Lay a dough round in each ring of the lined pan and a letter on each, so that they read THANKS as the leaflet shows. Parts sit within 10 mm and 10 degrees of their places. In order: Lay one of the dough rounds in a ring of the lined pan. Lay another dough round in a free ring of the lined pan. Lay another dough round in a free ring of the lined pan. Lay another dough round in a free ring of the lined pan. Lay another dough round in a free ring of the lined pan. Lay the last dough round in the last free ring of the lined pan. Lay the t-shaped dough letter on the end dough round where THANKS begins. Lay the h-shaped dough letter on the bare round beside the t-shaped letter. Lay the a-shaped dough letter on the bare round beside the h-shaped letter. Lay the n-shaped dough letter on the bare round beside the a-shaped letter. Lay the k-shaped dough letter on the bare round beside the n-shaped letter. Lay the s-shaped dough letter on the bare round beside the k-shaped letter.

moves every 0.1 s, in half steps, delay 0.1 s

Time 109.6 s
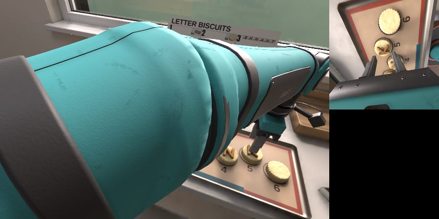C540 R565595331500600500464500407042

R380464545500506500500
R370478550502506501500
R366488551502506501500
R364494550502506501500
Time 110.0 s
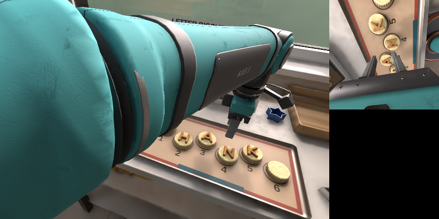C540 R547590339500600500462500408042

R364496550500506500500
R366498551500506500500
R365498553501506503500
R365498553501506503500
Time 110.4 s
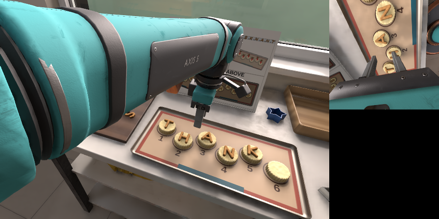C540 R527589347501600500459500409042

R363498552501506503500
R364498550502506501500
R364502550502506501500
R366504551501506503500
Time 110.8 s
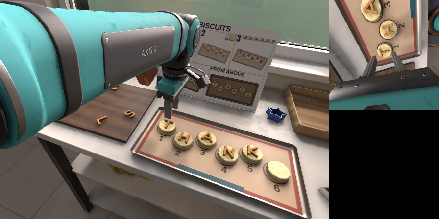C540 R506589355501600500456500410042

R367510551499506502500
R372514549499506502500
R384522544499506502500
R400528537501506503500
